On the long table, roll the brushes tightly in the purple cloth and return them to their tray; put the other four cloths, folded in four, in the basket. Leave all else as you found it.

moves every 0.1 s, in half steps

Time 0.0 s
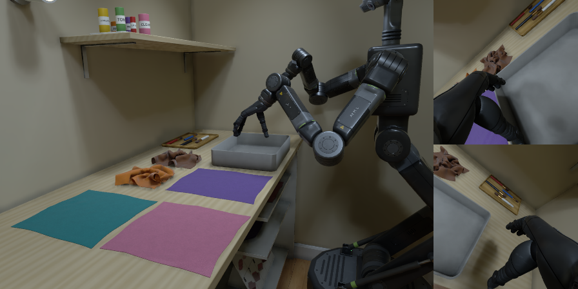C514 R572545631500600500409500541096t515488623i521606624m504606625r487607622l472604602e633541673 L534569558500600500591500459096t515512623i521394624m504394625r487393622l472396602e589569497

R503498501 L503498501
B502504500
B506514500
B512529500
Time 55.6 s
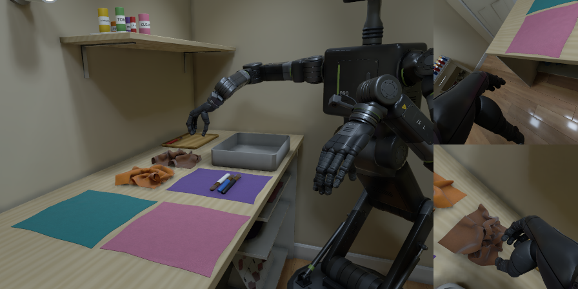C514 R478571582491600503405491529034t515522624i521572625m504571625r487572622l473574610e544512640 L568569421500600500585500553096t515512623i521394624m504394625r487393622l472396602e649570433

R467498604
R468496601502502504500
R468496601502502504500
R469498599502502504500
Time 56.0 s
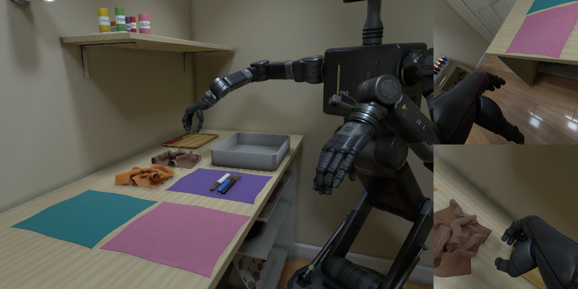C514 R471571603489599504405488530034t515522624i521572625m504571625r487572622l473574610e554510648 L568569421500600500585500553096t515512623i521394624m504394625r487393622l472396602e649570433

R468498597502502504500
R469496594502502506500
R472498591
R473498588502502504500
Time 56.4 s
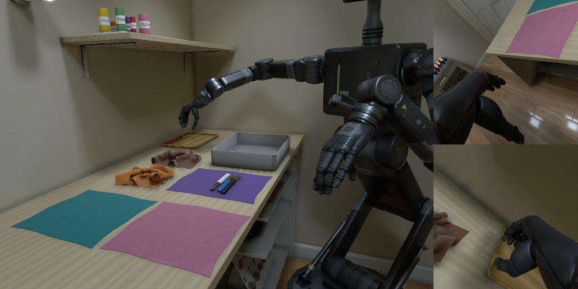C514 R465571620487599505406486531034t515522624i521572625m504571625r487572622l473574610e560508652 L568569421500600500585500553096t515512623i521394624m504394625r487393622l472396602e649570433

R470500583502502504500
R471504580502502504500
R472512575500502504500
R471520569502502504500
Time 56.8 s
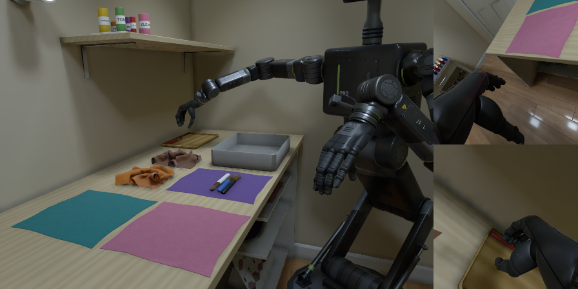C514 R458573639484599505407483532034t515522624i521572625m504571625r487572622l473574610e561507653 L568569421500600500585500553096t515512623i521394624m504394625r487393622l472396602e649570433

R471526563502502504500
R469532555502500504500
R469538550502500504500
R472542545502500504500
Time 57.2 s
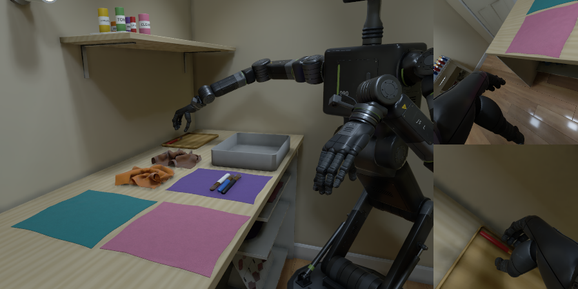C514 R452581651482598506407481532034t515522624i521572625m504571625r487572622l473574610e557509650 L568569421500600500585500553096t515512623i521394624m504394625r487393622l472396602e649570433

R473542542
R474542540502500504500
R475538537
R484522522e473510479
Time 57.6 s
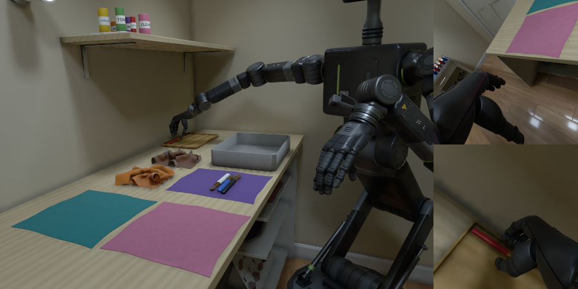C514 R446590659481598506407480532034t515522624i521572625m504571625r487572622l473574610e550514645 L568569421500600500585500553096t515512623i521394624m504394625r487393622l472396602e649570433

R493506509
hold
R504498498
hold
